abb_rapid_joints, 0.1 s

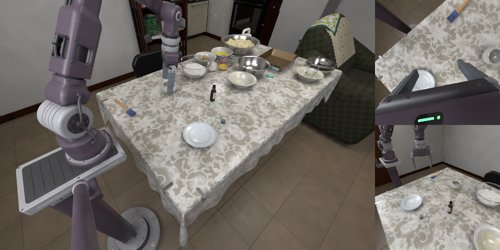R joints -24 35 -2 90 9 61 42, 483 135 1005, -14 6 -99, 41 91 0, 110. Camera 161 -398 1387, 43 53 -73, 77 -63 0
MoveAbsJ [-23.6,34.9,-1.9,90.5,8.6,61.3,41.5], vmax, fine, tool0;
g_MoveTo 110.0;

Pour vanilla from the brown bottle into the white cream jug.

MoveAbsJ [-15.6,44.2,-2.2,76.7,13.8,68.3,46.4], vmax, fine, tool0;
